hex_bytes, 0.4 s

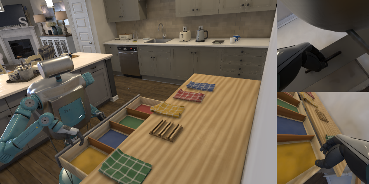R -439 676 806, 8 100 -5, 100 -8 -2, 34, tips 15 22 124, 21 71 126, 4 71 125. L -383 847 1247, 49 52 -70, -45 84 32, 0, tips 16 -42 123, 20 -56 124, 5 -49 124. Base. Camera 1616, -5 43 90, 99 11 0

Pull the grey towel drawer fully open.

800800800800800800A428008008008008008008008008007F67FB834800800800FF58008008008008008008008008007FB800801
